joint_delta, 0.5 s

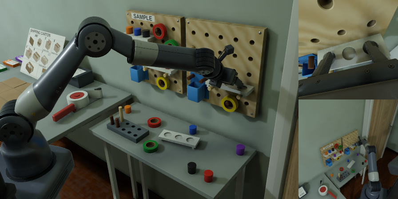R joints 70 55 51 47 41 114, 414 -650 289, 66 -40 -64, -52 -85 0, 82. Torso joints 501. Camera -618 -588 793, 85 20 -48, 19 -98 -8

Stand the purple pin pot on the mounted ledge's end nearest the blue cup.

R538446565500519471500
